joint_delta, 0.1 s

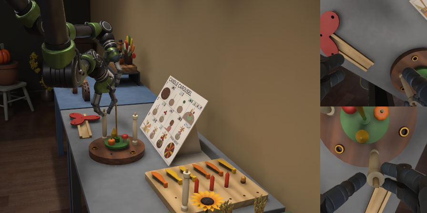R joints -38 11 79 -31 -65 -126, 504 48 165, -1 -1 -100, -99 15 1, 19, tips 0 -18 144, 12 18 146, -12 18 146. L joints 4 39 48 42 -95 92, 665 191 249, -13 -3 -99, 5 -100 3, 75, tips 0 47 145, 12 -46 147, -12 -45 147. Torso joints 826. Base. Camera -458 -1070 685, 72 61 -32, 65 -76 3

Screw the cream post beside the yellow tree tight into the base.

R536469540684619162498t500502500i500497500m500496499 L500500500500500500501t500501500 B500500500
